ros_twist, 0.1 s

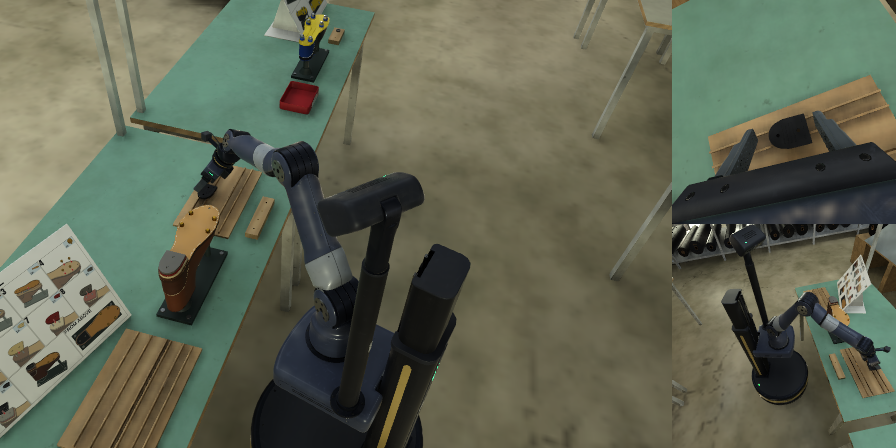R 663 -221 73, 53 10 -84, 17 -98 0, 78. Base. Camera -262 831 1318, 28 -64 -72, -88 -48 8

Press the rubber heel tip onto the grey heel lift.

twist: {linear: {x: -0.001, y: 0.000, z: -0.015}, angular: {x: -0.07, y: 0.04, z: -0.07}}
gripper: {position: 0.078}
cmd_vel: {linear: {x: 0.000, y: 0.000}, angular: {z: 0.00}}
